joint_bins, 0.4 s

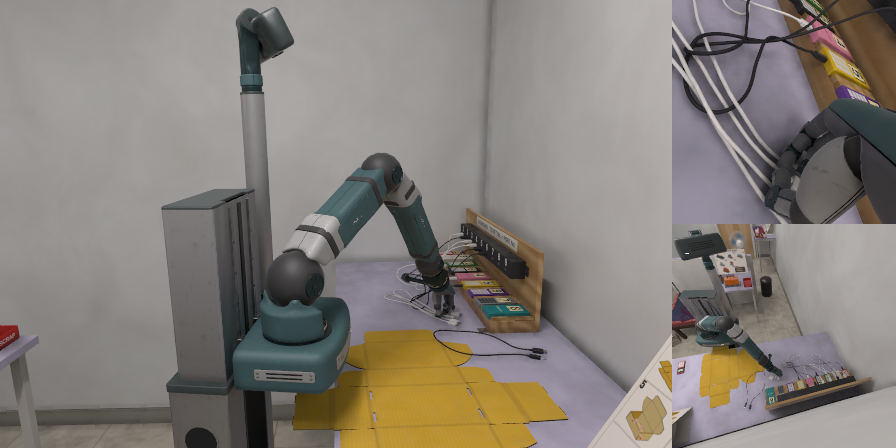R joints -56 51 95 -3 0, 397 535 -3, 0 0 -100, 55 84 0, 0, tips 18 40 107, 19 54 109, 7 43 74. Torso joints 590. Base. Camera 264 -845 580, -14 97 -20, 99 14 -3

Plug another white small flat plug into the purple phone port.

128 122 128 135 125 0 129 136 123 129 121 123 128 128 126 128 128 128 128
